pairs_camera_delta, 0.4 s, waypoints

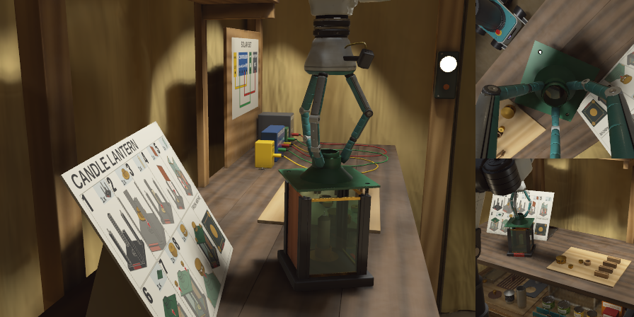R 155 -2 858, 1 98 22, -100 1 -1, 42, tips 0 -27 198, 24 16 199, -23 15 199. Camera 402, 0 -98 -22

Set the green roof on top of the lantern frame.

position x=+0 y=+9 z=+2 grip=-15 thumb thumb_x=+0 thumb_y=+24 thumb_z=-7 index index_x=-36 index_y=-18 index_z=-14 middle middle_x=+36 middle_y=-18 middle_z=-15
